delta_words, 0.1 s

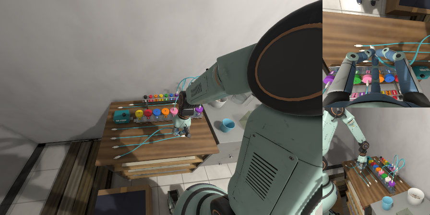R 94 580 305, -8 99 -7, -94 -6 34, 5, tips 0 -12 147, 9 2 144, -9 2 144. Base. Head -6 50. Camera 1552, 0 77 64, 100 0 0

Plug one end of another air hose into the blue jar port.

R left 29 up 4 away 49 tipaway 2 cw 4 tipleft 11 close 5t500503499i486497492m514497492 B500500500
